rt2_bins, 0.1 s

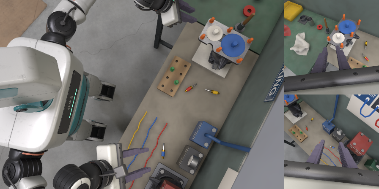R 419 -120 408, 57 19 -80, 31 -95 0, 46. L 482 404 308, 63 24 -74, 35 -94 0, 28. Base. Camera 390 -13 1135, -3 11 -99, 98 21 0

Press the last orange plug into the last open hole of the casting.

1 128 128 128 128 128 128 163 128 128 128 128 128 128 200 128 128 128
